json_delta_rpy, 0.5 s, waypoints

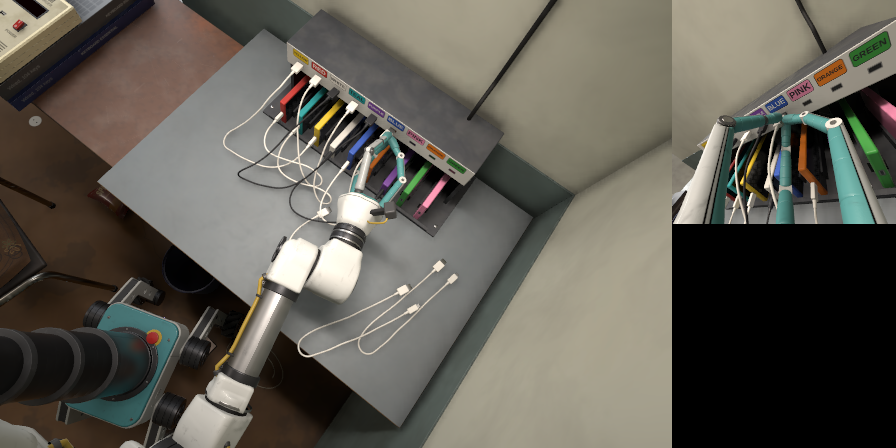R 608 -481 146, 100 -4 -6, -7 -42 -91, 1, tips 0 -9 198, 3 2 197, -4 6 199. Base. Camera 180 -464 841, 32 3 -95, 33 -94 8

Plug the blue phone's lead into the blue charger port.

{"arm": {"position": {"x": 2.0, "y": -2.2, "z": -0.8}, "rotation": {"roll": 1.9, "pitch": -0.7, "yaw": 2.4}, "grip": 0.03, "thumb": {"thumb_x": 0.0, "thumb_y": 12.3, "thumb_z": -4.2}, "index": {"index_x": -12.1, "index_y": -7.8, "index_z": -6.0}, "middle": {"middle_x": 14.0, "middle_y": -11.9, "middle_z": -8.0}}, "base": {"forward": 0.1, "left": 0.1, "turn_left": 0.0}}
